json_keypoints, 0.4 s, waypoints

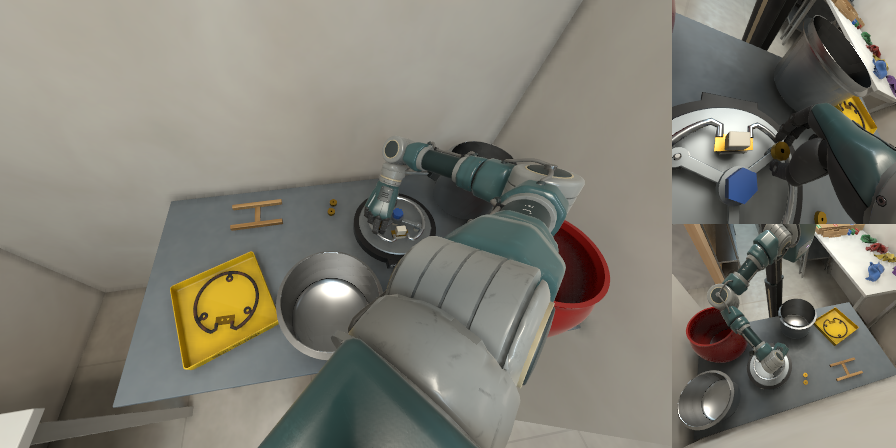R 278 -465 104, 1 0 -100, -31 95 -1, 27, tips 15 26 125, 24 68 126, 6 68 125, -10 40 66, -21 39 60. Base. Head -48 56. Camera 99 -60 734, 37 -41 -83, -74 -67 0
{"arm": {"points": [277.3, -464.1, 224.1, 285.1, -486.7, 104.2, 270.7, -442.4, 103.9], "thumb": [15.1, 26.2, 124.6], "index": [23.5, 67.7, 125.6], "middle": [6.4, 67.9, 125.4], "ring": [-9.8, 40.5, 66.0], "little": [-21.3, 39.3, 59.7]}, "base": [0.0, 0.0, 0.000], "head": [-0.838, 0.976]}

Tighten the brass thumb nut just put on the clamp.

{"arm": {"points": [277.4, -465.8, 224.5, 282.6, -477.4, 104.5, 273.4, -454.0, 104.5], "thumb": [16.2, 40.8, 120.4], "index": [22.7, 59.9, 123.6], "middle": [6.4, 60.9, 122.8], "ring": [-9.8, 40.4, 63.0], "little": [-21.3, 39.3, 56.7]}, "head": [-0.837, 0.976]}
